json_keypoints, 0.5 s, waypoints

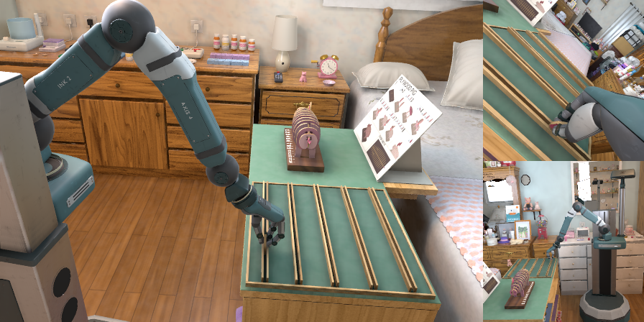R 152 -542 47, 0 1 -100, 14 -99 -1, 1, tips 15 37 125, 21 53 126, 4 54 125. Base. Camera -626 -603 706, 86 15 -49, 19 -98 3
{"arm": {"points": [152.2, -542.8, 167.2, 150.5, -531.7, 47.3, 153.5, -552.6, 47.2], "thumb": [15.4, 37.2, 124.9], "index": [21.3, 52.8, 126.3], "middle": [4.5, 54.0, 125.2]}, "base": [0.0, 0.0, 0.000]}

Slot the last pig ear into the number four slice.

{"arm": {"points": [152.0, -542.0, 179.3, 150.3, -531.5, 59.4, 153.2, -551.2, 59.2], "thumb": [17.2, 55.5, 118.1], "index": [20.2, 39.1, 121.3], "middle": [4.8, 50.1, 122.9]}, "base": [-0.1, 0.0, 0.000]}
